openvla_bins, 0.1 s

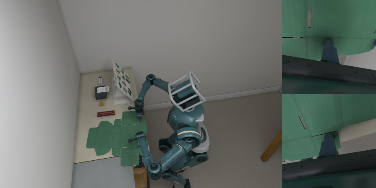R -12 226 1839, 4 71 70, -2 -70 71, 0. L -3 383 1675, 1 37 93, -3 -93 37, 0. Base. Camera 1464, -4 -71 -70

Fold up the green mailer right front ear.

128 134 122 129 130 131 0 124 134 122 128 131 130 0 128 128 128
